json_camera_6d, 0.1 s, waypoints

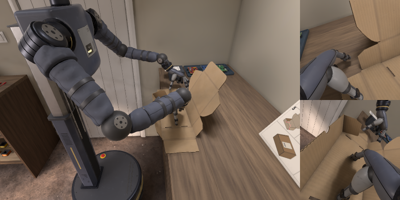R 135 83 888, 7 81 58, 0 -58 81, 96, tips 15 -13 123, 23 105 125, 6 106 125, -10 40 66, -21 39 60. L 193 -80 1098, 5 98 17, -100 5 2, 96, tips 15 12 123, 24 -102 126, 6 -107 125, -10 -40 66, -21 -39 60. Base. Camera 1439, -5 -83 -55
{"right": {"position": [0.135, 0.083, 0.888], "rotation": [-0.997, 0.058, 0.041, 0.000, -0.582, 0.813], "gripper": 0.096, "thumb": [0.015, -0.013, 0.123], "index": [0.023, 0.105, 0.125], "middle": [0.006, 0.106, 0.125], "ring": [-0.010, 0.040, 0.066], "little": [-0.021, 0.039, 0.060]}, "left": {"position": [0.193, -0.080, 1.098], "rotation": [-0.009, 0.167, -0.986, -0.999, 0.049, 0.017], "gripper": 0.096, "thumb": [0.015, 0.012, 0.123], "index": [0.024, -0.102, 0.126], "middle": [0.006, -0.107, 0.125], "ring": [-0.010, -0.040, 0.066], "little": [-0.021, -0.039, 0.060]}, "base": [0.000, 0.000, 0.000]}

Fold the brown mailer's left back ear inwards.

{"right": {"position": [0.135, 0.099, 0.895], "rotation": [-0.998, 0.057, 0.038, -0.001, -0.566, 0.825], "gripper": 0.089, "thumb": [0.013, -0.002, 0.126], "index": [0.024, 0.105, 0.125], "middle": [0.006, 0.096, 0.127], "ring": [-0.010, 0.040, 0.067], "little": [-0.021, 0.039, 0.060]}, "left": {"position": [0.203, -0.076, 1.096], "rotation": [-0.001, 0.168, -0.986, -0.999, 0.052, 0.010], "gripper": 0.096, "thumb": [0.015, 0.012, 0.123], "index": [0.024, -0.105, 0.125], "middle": [0.006, -0.107, 0.125], "ring": [-0.010, -0.041, 0.066], "little": [-0.021, -0.039, 0.060]}, "base": [0.000, 0.000, 0.000]}
